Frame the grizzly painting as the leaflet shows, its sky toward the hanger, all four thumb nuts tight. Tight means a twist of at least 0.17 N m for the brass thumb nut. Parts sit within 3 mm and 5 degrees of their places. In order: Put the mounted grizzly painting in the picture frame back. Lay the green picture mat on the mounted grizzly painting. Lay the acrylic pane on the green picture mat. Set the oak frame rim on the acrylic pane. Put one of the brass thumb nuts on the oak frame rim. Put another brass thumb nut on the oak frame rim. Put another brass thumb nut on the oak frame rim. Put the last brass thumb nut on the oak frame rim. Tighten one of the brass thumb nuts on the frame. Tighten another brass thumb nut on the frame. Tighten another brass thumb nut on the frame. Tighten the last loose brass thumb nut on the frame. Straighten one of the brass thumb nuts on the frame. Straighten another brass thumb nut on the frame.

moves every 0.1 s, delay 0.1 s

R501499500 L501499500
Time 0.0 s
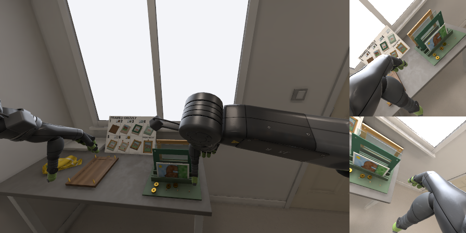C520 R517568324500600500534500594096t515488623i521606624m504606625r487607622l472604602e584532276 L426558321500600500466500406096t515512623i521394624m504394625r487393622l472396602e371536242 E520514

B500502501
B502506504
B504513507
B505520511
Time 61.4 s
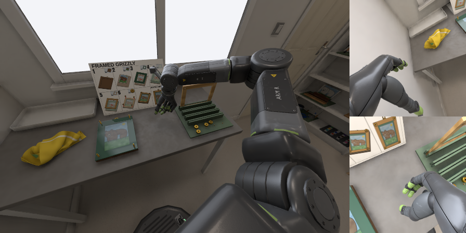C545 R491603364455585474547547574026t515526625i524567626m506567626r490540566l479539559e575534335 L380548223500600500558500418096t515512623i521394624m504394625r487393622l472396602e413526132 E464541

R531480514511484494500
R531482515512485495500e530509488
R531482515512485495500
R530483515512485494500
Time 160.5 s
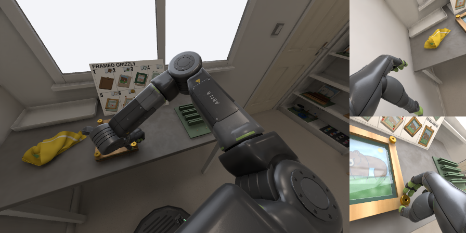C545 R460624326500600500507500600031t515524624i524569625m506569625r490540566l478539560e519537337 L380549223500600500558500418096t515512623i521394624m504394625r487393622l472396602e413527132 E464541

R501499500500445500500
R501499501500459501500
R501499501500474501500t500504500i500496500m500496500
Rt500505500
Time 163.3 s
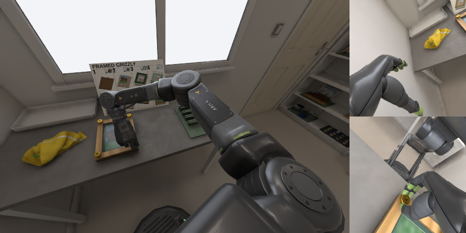C545 R460624326501600501532501405017t515530624i524562625m507563625r490542556l478541551e522554340 L380549223500600500558500418096t515512623i521394624m504394625r487393622l472396602e413527132 E464541

R502499500500559501500
R502499500500559501500
R501499500500557501500
R501499500500554501500
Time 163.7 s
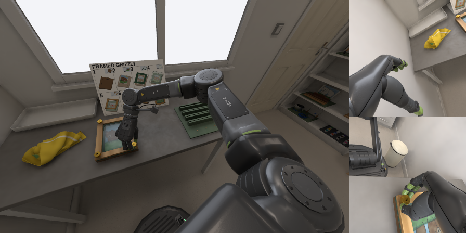C545 R459624326501600501453501412017t515530624i524562625m507563625r489542556l478541551e542551343 L380549223500600500558500418096t515512623i521394624m504394625r487393622l472396602e413527132 E464541

R501499500500548501500
R501498500500532502500
hold
R501499500500503501500
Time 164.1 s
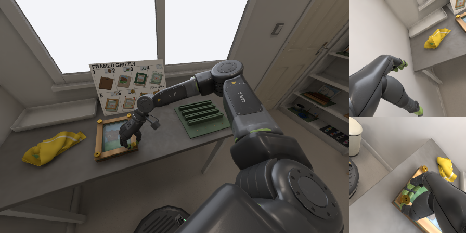C545 R459624326500600500414501449017t515530624i524562625m507563625r489542556l478541551e549545343 L380549223500600500558500418096t515512623i521394624m504394625r487393622l472396602e413527132 E464541

Rt502511497r500501499
Rt502509498i499497499m499495498
hold
hold
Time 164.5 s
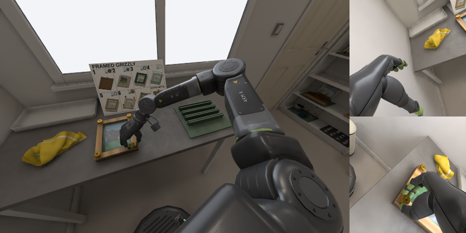C545 R459624326500600500413500450018t515530624i523562625m506563625r490543556l478541551e550545343 L380549223500600500558500418096t515512623i521394624m504394625r487393622l472396602e413527132 E464541

R501498499
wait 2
Rt502508498i500497499m500496498
Rt501503499i500499499m500498499
Rt500499500i500501500m500501500
Rt500499500i500502500m500501500
Rt500498500i500502500m500502500
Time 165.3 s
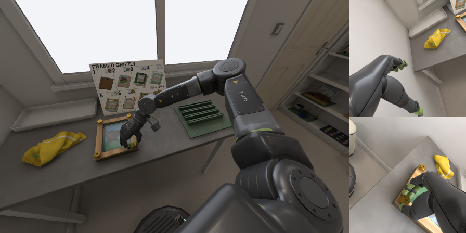C545 R459624325500600500413500450020t515528624i523563625m506564625r490543556l478541551e550544343 L380549223500600500558500418096t515512623i521394624m504394625r487393622l472396602e413527132 E464541

Rt500498500i500503500m500503500
Rt500496500i500505500m500505500r500500501l500500501
Rr500498504l500499503
Rr501497505l501497504
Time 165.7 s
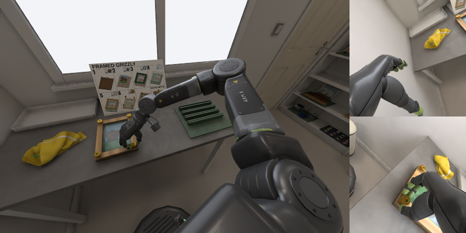C545 R459624325500600501413500450027t515525624i523568625m506568625r490543556l478541551e550544343 L380549223500600500558500418096t515512623i521394624m504394625r487393622l472396602e413527132 E464541

Rr500499506l501498505
R501499501500498500500r500500503
R500499501500483500500r500500502
R500500501500465500500r500500502l500500502
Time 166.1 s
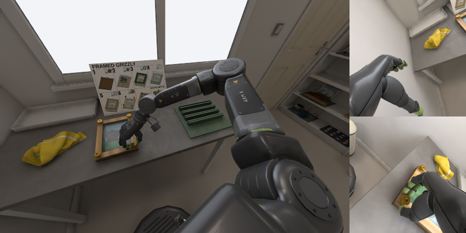C545 R460623326500600501415500448030t515524624i523569625m506569625r490541562l479539556e549546343 L380549223500600500558500418096t515512623i521394624m504394625r487393622l472396602e413527132 E464541

R500500500499452500500
R500499500499445500500r500500502
R500499500500441500500r500500502l501500502
R500500500500439500500
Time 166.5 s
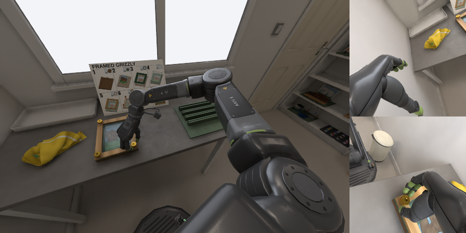C545 R459623325499600500467500406030t515524624i523569625m506569625r490541565l478539558e535555343 L380549223500600500558500418096t515512623i521394624m504394625r487393622l472396602e413527132 E464541

R500500500501439499500
R500499500501438499500
R501499500501438499500e453494482
R501499500501438499500
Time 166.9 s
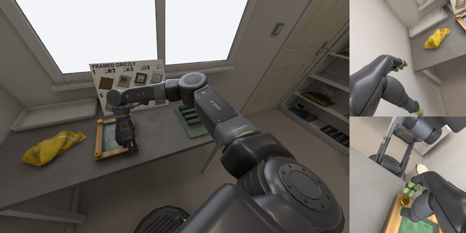C545 R459624325499600500550500413030t515524624i523569625m506569625r490541566l479539560e515555337 L380549223500600500558500418096t515512623i521394624m504394625r487393622l472396602e413527132 E464541

R501499501501439500500
R501499501501438500500
R501499501501438500500
R501499500501439500500e491482494
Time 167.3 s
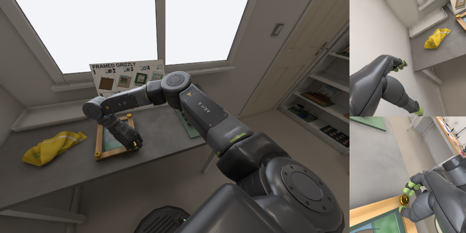C545 R460624325499600499598500481030t515524624i523569625m506569625r490541566l479539560e506552333 L380549223500600500558500419096t515512623i521394624m504394625r487393622l472396602e413527132 E464541

R501499501501439500500
R501499501501439500500
R501500500501439500500
R501499500501439500500
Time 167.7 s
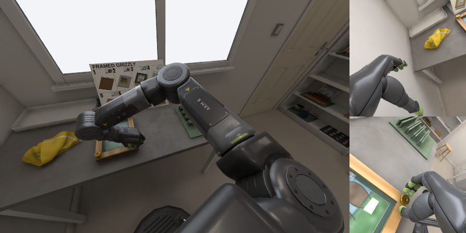C545 R460624326500600500579500562030t515524624i523569625m506569625r490541566l479539560e507544333 L380549223500600500558500418096t515512623i521394624m504394625r487393622l472396602e413527132 E464541

R501499500500439500500
R501499501500440500500e530479510
R501499500500439500500
R501499500500440500500
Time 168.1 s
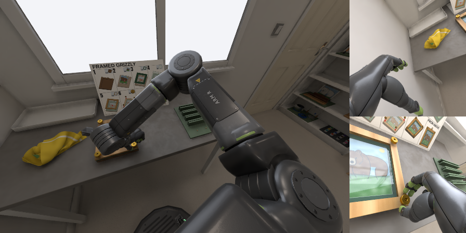C545 R460624326500600500505500600030t515524624i523569625m506569625r490541566l479539560e519536337 L380549223500600500558500418096t515512623i521394624m504394625r487393622l472396602e413527132 E464540

R501499500500446500500
R501499501500460500500
R500499501500476501500t500505500i500497500m500495500
R500500501500490501500
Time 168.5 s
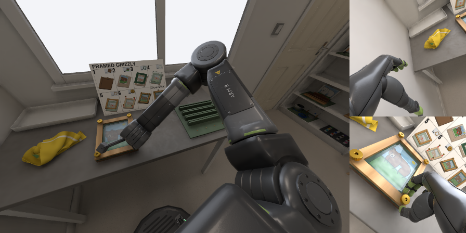C545 R459623325501600501441500581030t515524624i523569625m506569625r490541566l479539560e532533340 L380549223500600500558500418096t515512623i521394624m504394625r487393622l472396602e413527132 E464541

R500500501i500497500m500495500
Rt500504500i500497500m500495500
Rt500504500i500497500m500495500
Rt500499500i500497501m501500500
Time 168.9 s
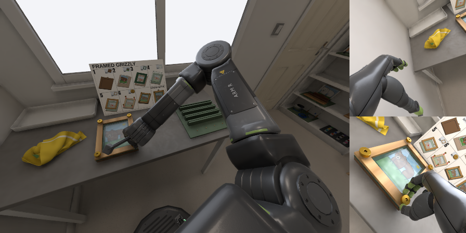C545 R459623325500600501437499578020t515529625i523564625m506563626r490541566l479539560e533533340 L380549223500600500558500418096t515512623i521394624m504394625r487393622l472396602e413527132 E464541

R501500501499510500500i500497501
R501500501499531500500i500495500m500501499
R500500500500549500500t500503499i500498499m500497499
R500500500500557500500t500508498i499497498m500495498r500500499l500500499
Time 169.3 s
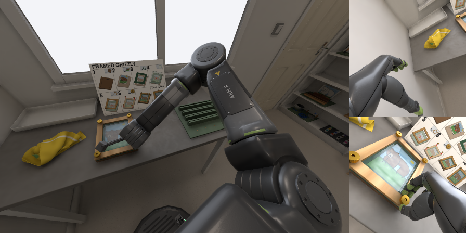C545 R459623326499600500470500595020t515528624i524562626m506564625r490541566l479539560e525536339 L380549223500600500558500418096t515512623i521394624m504394625r487393622l472396602e413527132 E464541

R501500500500558500500t501513497i499495498m500492498r500500497l500500497
R502499500500558500500t502515496i499493498m499491497l501500497
R502499499500558499500m499492497r500500497
R501499500500558499500r500500497l501501497e475517490
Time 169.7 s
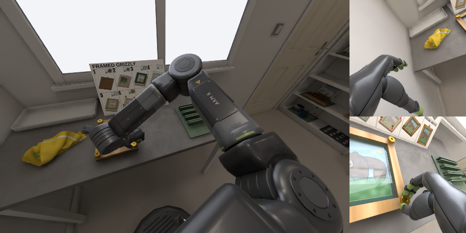C545 R460623326500600500549500587016t516531624i524561625m506562625r490541563l479539557e511543335 L380549223500600500558500418096t515512623i521394624m504394625r487393622l472396602e413527132 E464541

R501499500500557500500t501513496
R501499500500557500500r500500497l500500498e484510492
R501499499500557500500r500500497l500500498e490506494
R501499499500557500500
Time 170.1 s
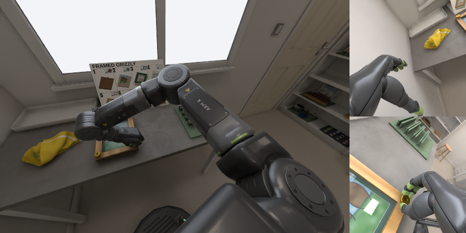C545 R460624326500600501597500525016t516531624i524561625m506562625r490541559l479539554e504548332 L380549223500600500558500419096t515512623i521394624m504394625r487393622l472396602e413527132 E464541

R501499499500558501500t500512497r500501497l500501498
R502499500500558501500
R502499500500557501500
R501499500499557501500t500513496r499501499l500501499e524506513
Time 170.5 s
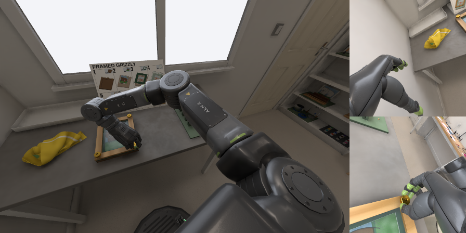C545 R460624326500600501584500446016t515530624i524561625m506562625r490541557l479540552e509554334 L380549223500600500558500418096t515512623i521394624m504394625r487393622l472396602e413527132 E464541

R501499500500557501500t501511497i499495498m500495498
R501499500500558500500t500509498i499496499r499501499
R501499500500558500500r500501499l500501500
R501499500500557501500t501510497
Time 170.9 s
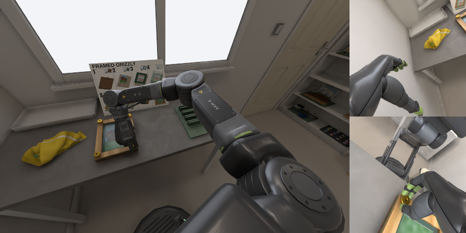C545 R460624325501600501519501402017t515530624i524561625m506562625r490542556l478542551e523554340 L380549223500600500558500418096t515512623i521394624m504394625r487393622l472396602e413527132 E464541

R501499501500558501500t501509497m500495498
R501499501500558501500t501510497i498495498
R500499501500557501500t501512497i498494498m500494498
R500499501500552501500t501513496i498493497m500493497
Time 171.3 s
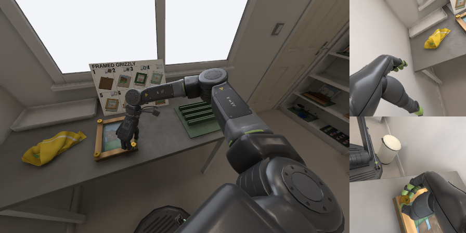C545 R459624325501600501443501418017t515531624i524562625m506563625r490543556l478542551e543552343 L380549223500600500558500418096t515512623i521394624m504394625r487393622l472396602e413527132 E464541

R500499501500546501500
R500499501500529501500t501511497i499493498
R500499501500512501500t501512496
Rt501510498m500494498
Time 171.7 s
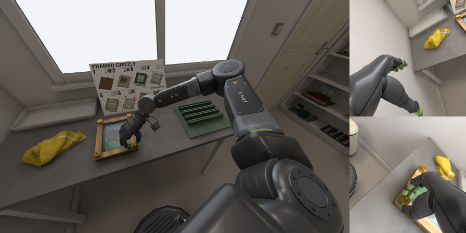C545 R459624325500600500413500450016t515531624i524561625m506562625r490543556l478542551e550545343 L380549223500600500558500418096t515512623i521394624m504394625r487393622l472396602e413527132 E464541

Rt500508498i499495499m500495498
R500499501500500500500t500509497
Rt501511497i498494498m500494498
R501499501t501513497i498493498m500493498
Rt500506499i499497499m500497499
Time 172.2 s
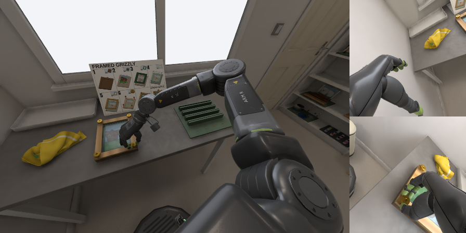C545 R459624325500600500413500450017t515530624i524561625m506562625r490543556l478542551e550545343 L380549223500600500558500418096t515512623i521394624m504394625r487393622l472396602e413527132 E464541

Rt500499500i501500500m500500499
Ri500501500m500501500
Rt500498500i500502500m500501500
Rt500498500i500502500m500502500
Rt500497500i500502500m500503500
Rt500496500i500507500m500505500r500499504l501498502
Ri499505500l500499503
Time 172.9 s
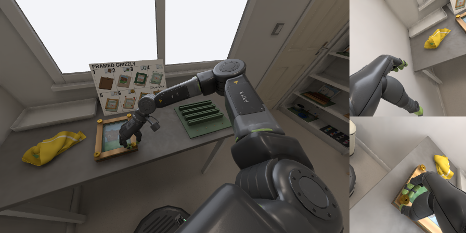C545 R459623325500600500413500450024t515527624i525565626m506566626r490543556l478542551e550545343 L380549223500600500558500418096t515512623i521394624m504394625r487393622l472396602e413527132 E464541

Rt500498500r500498507l501498506
Rl500499504
R500500500500490500500r500500503
R500501500500473500500r500500502l500500502
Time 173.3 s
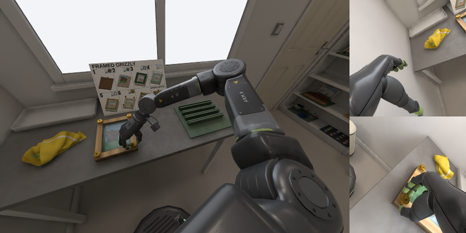C545 R459623325500600501414500450031t515524624i524570626m506570626r490540563l478540557e550546343 L380549223500600500558500418096t515512623i521394624m504394625r487393622l472396602e413527132 E464541

R500501500500459500500r500500502
R500500501499448500500r500500502
R500499500499443500500r500500502l501500501
R500499500500439500500
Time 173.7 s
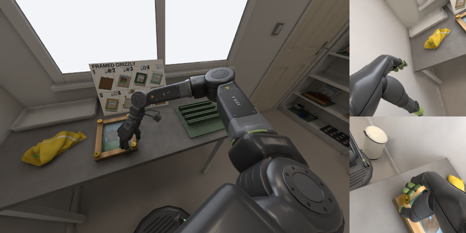C545 R459624325500600500457500410031t515524624i524570626m506570626r490541565l478540558e537555343 L380549223500600500558500418096t515512623i521394624m504394625r487393622l472396602e413527132 E464541

R500500500500438500500
R500500500501439499500l500499501
R501500500501438499500
R501499501501439499500
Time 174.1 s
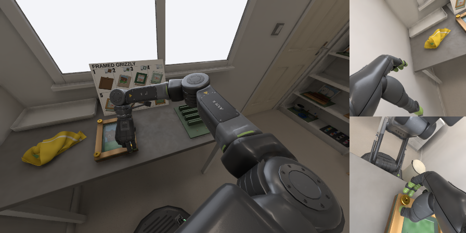C545 R459624325499600500540500408031t515524624i524570626m506570626r490540566l479539559e517556338 L380549223500600500558500418096t515512623i521394624m504394625r487393622l472396602e413527132 E464541

R501499501501438499500e464490483
R501499501501438500500
R501499501501438500500
R501499501501439500500
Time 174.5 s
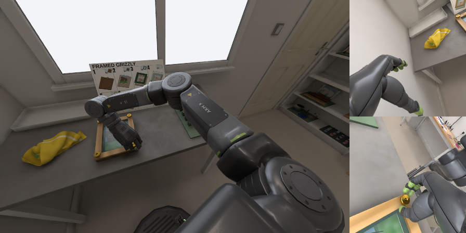C545 R459624325499600499595500470031t515524624i524570626m506570626r490540566l479539560e506553333 L380549223500600500558500419096t515512623i521394624m504394625r487393622l472396602e413527132 E464540

R501499500501438500500
R501499500501439500500
R501499500501439500500e507478502
R501499501501440500500
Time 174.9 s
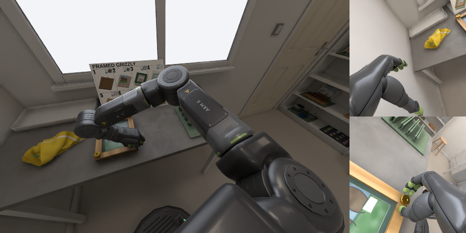C545 R459624325500600500585500553031t515524624i524570626m506570626r490540566l479539560e507546333 L380549223500600500558500418096t515512623i521394624m504394625r487393622l472396602e413527132 E464540

R501499501500439500500
R501499501500439500500
R501499500500440500500
R501499500500440500500e538481510
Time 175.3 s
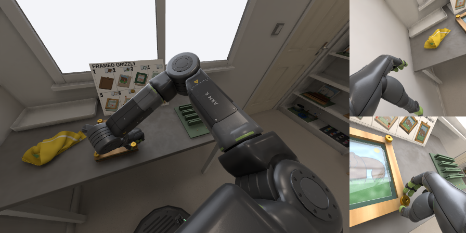C545 R459624326500600500515500599031t515524624i524570626m506570626r490540566l479539560e517538337 L380549223500600500558500418096t515512623i521394624m504394625r487393622l472396602e413527132 E464541

R501499500500441500500
R501499500500453500500
R501500500500467500500t500502500i500497500m500497500e530501507
R500499501500483501500t500505500i500494500m500494500
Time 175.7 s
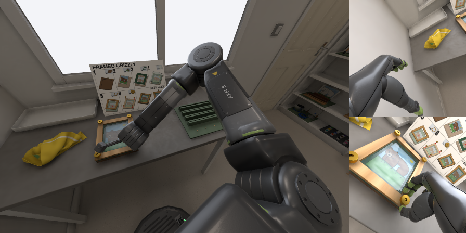C545 R459624325501600501445500583031t515524624i524570626m506570626r490540566l479539560e531534340 L380549223500600500558500418096t515512623i521394624m504394625r487393622l472396602e413527132 E464540

Ri500494500
Rt500504500i500494499m500494499
Rt500504500i500494499m500494499
R501500501t500499500i500494500m500499500
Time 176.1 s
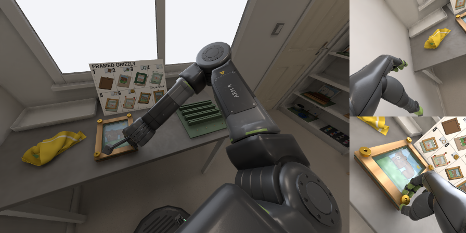C545 R459624325500600501437499578019t515529624i524562625m506563626r490540566l479539560e534534340 L380549223500600500558500418096t515512623i521394624m504394625r487393622l472396602e413527132 E464541

Rt500504499i500499500m500498499r500500499
Rt501510497i499497498m500496497r500500497l500501498
R501500500500503500500t501513496i499496497m500494497l501500497
R501500501500521500500t501509497i499496498m500495498r500500497l501501497
